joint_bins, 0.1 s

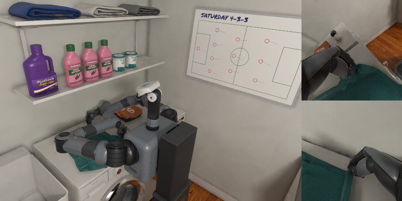R joints 90 37 -116 60 101 -10 54, 800 -113 52, 9 41 -91, 99 0 10, 0, tips 15 53 118, 24 53 123, 6 58 126, -13 49 121. L joints 78 39 -77 117 78 -52 6, 422 -125 91, 1 7 -100, -2 100 7, 0, tips 17 -45 121, 25 -59 124, 6 -58 124, -13 -54 121. Torso joints 641. Base. Camera -490 715 1013, 55 -70 -45, -77 -64 6

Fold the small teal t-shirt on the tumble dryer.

128 126 128 128 128 130 130 0 128 128 128 128 128 128 128 128 128 128 128 128 128 133 129 131 134 124 120 0 128 128 128 128 128 128 128 128 128 128 128 128 128 128 128 128
